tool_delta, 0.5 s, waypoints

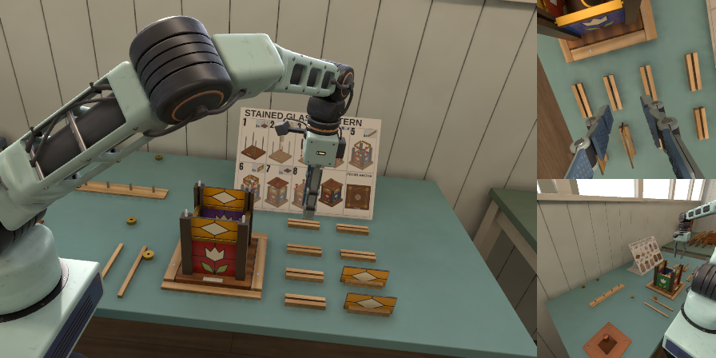R 127 469 687, -1 100 0, 6 0 100, 42. Base. Camera 657, 4 51 86, 100 -8 0

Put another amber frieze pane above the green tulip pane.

R345463606500499501500
